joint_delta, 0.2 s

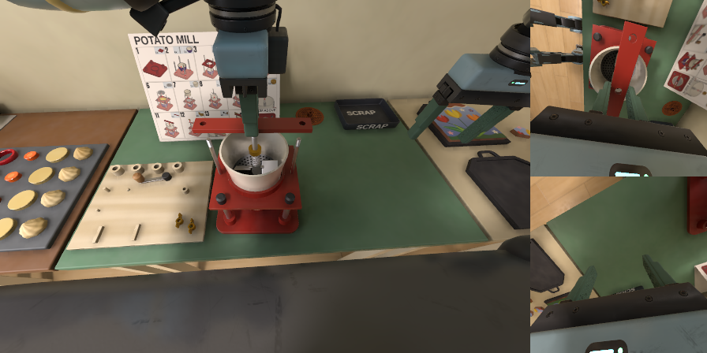R joints 139 69 -88 116 -74 105 -120, 420 -347 223, 0 -1 -100, 18 98 -1, 81. L joints 141 14 -83 97 113 -99 -7, 421 1 269, 0 0 -100, 100 -6 0, 28. Torso joints 382. Base. Head -4 56. Camera 194 -5 452, 55 -4 -83, -7 -100 0

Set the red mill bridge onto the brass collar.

L500502501505502499504472 E500499
